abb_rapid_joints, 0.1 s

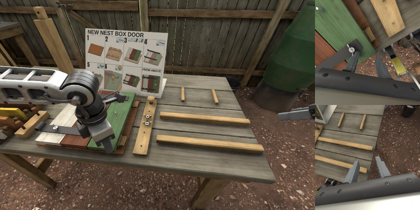R joints 31 73 -20 120 -100 70 6, 459 -295 161, 53 32 -79, 50 -86 -1, 44. L joints 96 64 -106 133 -96 82 28, 319 225 63, 1 2 -100, -66 -75 -2, 44. Torso joints 315. Base. Head 12 42. Camera 122 17 435, 73 16 -67, 21 -98 0
T_ROB_R: MoveAbsJ [31.1,73.1,-19.6,119.5,-100.2,69.8,5.8], vmax, fine, tool0;
T_ROB_R: g_MoveTo 44.4;
T_ROB_L: MoveAbsJ [96.4,63.5,-105.9,133.2,-96.0,81.5,28.2], vmax, fine, tool0;
T_ROB_L: g_MoveTo 44.3;
Set_torso [314.9];
Set_base [0.0,0.0,0.0];
Set_head [12.1,42.0];

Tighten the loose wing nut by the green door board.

T_ROB_R: MoveAbsJ [31.1,73.0,-19.6,119.6,-100.3,69.9,5.9], vmax, fine, tool0;
T_ROB_L: MoveAbsJ [96.5,66.8,-105.9,132.4,-96.0,81.8,24.4], vmax, fine, tool0;
Set_base [0.1,0.1,0.0];
